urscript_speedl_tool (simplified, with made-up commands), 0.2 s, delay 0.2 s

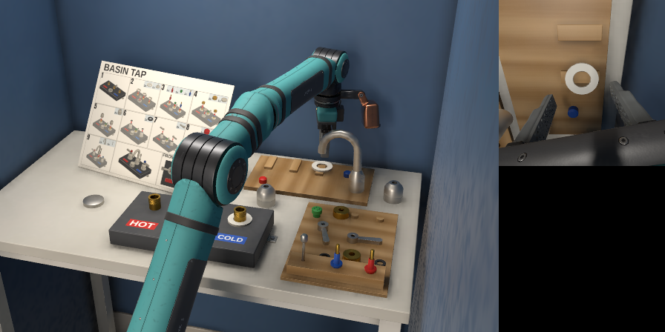R 195 752 1505, -1 100 0, 4 1 100, 72. Camera 837, 0 47 88, 100 0 0

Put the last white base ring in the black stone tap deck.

speedl(in_tool([-0.001, -0.001, 0.010, 0.00, 0.00, 0.00]), a=5)
rq_move(88)
